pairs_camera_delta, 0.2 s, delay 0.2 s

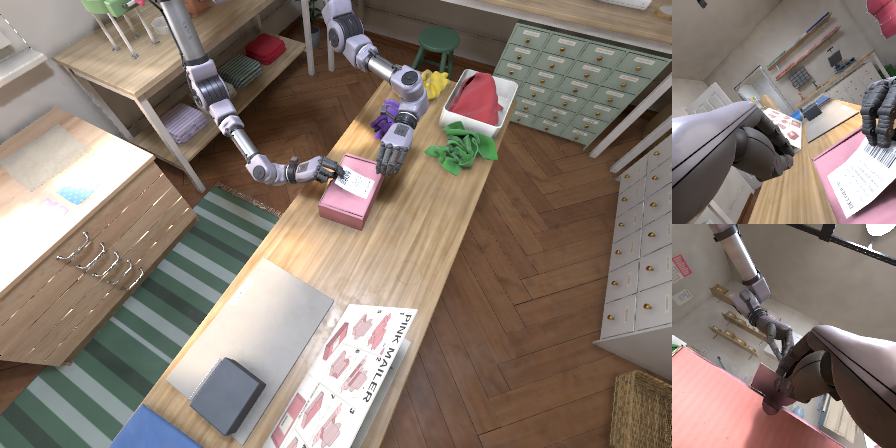R 14 -158 974, 92 32 22, 35 -41 -85, 0, tips 16 42 124, 21 54 125, 5 52 125, -12 43 55, -28 40 51. L 133 -160 890, -24 86 46, 37 -36 86, 0, tips 14 -42 123, 21 -52 125, 5 -50 125, -11 -51 121, -29 -52 110. Base. Camera 1669, -2 -50 -87

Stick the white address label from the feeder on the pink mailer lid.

R: position x=+0 y=+0 z=+1 rotation rx=+0.0 ry=-0.1 rz=+0.0 grip=+1 thumb thumb_x=+2 thumb_y=+8 thumb_z=-3 index index_x=+0 index_y=-4 index_z=-1 middle middle_x=+0 middle_y=-4 middle_z=-2 ring ring_x=+0 ring_y=+0 ring_z=+0 little little_x=+0 little_y=-1 little_z=+1 | L: position x=-8 y=+2 z=+9 thumb thumb_x=+0 thumb_y=-2 thumb_z=+0 index index_x=+0 index_y=+3 index_z=+0 middle middle_x=+0 middle_y=+1 middle_z=-1 ring ring_x=+0 ring_y=+0 ring_z=+0 | base forward=+0 left=+0 turn_left=+0.0
